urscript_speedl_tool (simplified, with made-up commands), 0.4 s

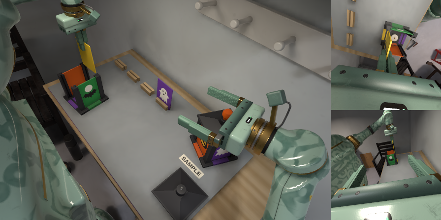R 94 342 310, -78 10 62, 62 3 78, 110. L -268 444 671, 0 100 0, -68 0 -73, 2. Base. Camera 695, 4 76 65, 100 -6 0

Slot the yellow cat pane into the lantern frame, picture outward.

right: speedl(in_tool([0.000, 0.000, 0.000, 0.00, 0.00, 0.00]), a=5)
right: rq_move(0)
left: speedl(in_tool([0.000, 0.000, 0.023, 0.00, 0.00, 0.00]), a=5)
left: rq_move(255)
set_base([0.000, 0.000, 0.000])
